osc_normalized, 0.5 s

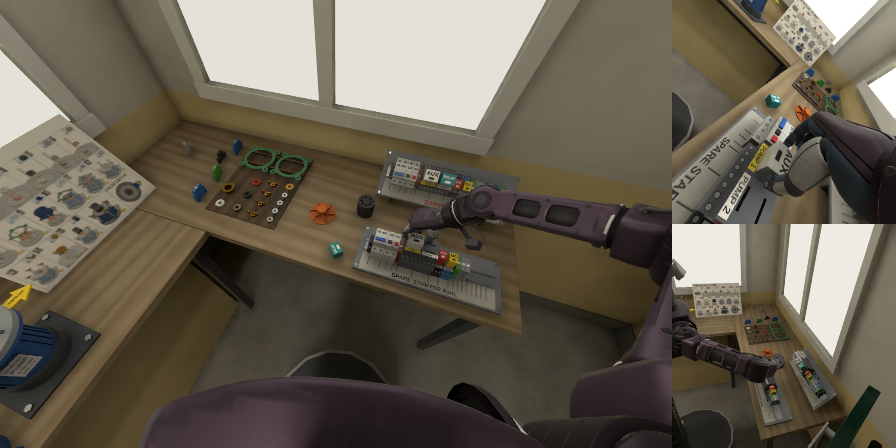R 461 -178 115, 0 1 -100, 24 97 1, 25, tips 12 12 104, 12 61 105, 5 38 53, -9 36 47, -18 35 43. Base. Camera 122 3 665, 56 5 -83, 8 -100 0

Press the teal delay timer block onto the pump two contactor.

[0.001, 0.217, 0.255, 0.003, -0.002, 0.117, 0.06, 0.001, -0.035, 0.001, 0.001, 0.075, 0.002, 0.000, -0.008, 0.051, 0.001, -0.017, 0.036, -0.003, -0.007, 0.021, 0.000, 0.000, 0.000]
